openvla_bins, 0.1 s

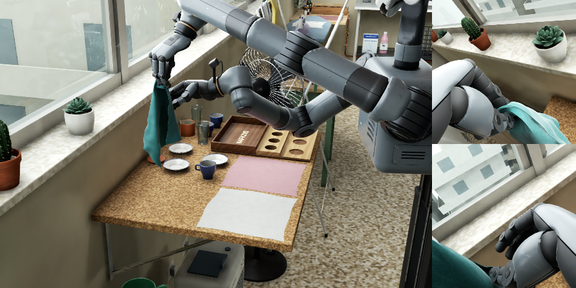R -138 -122 1565, -79 58 -17, -43 -35 83, 21, tips 17 28 124, 25 65 125, 6 65 124, -14 66 121. L -149 -176 1458, -7 89 44, 74 -25 62, 0, tips 16 -40 124, 24 -50 125, 6 -45 123, -13 -48 121. Base. Camera 794, 0 -92 -39

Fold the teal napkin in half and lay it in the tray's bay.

126 130 128 128 128 128 55 128 128 128 128 128 128 128 128 128 128 128 128 128 128 128 128 128 128 0 128 128 128 128 128 128 128 128 128 128 128 128 128 128 128
